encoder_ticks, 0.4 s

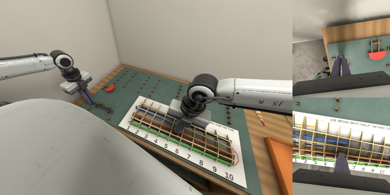R joints 104 6 -110 102 -79 69 -98, 365 30 74, 0 1 -100, 15 -99 -1, 0. L joints 82 111 -95 116 87 -78 104, 252 534 53, 0 0 -100, 99 16 0, 6. Torso joints 399. Base. Head 34 49. Camera 134 44 505, 55 37 -75, 56 -83 0
3233,2118,799,3205,1150,2835,934,0,2985,3312,972,3363,3040,1159,3228,6,399,0,0,2048,2438,2602

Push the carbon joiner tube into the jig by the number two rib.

3229,2116,795,3203,1148,2834,934,0,2975,3179,1003,3395,3028,1132,3399,0,398,0,0,2048,2437,2602
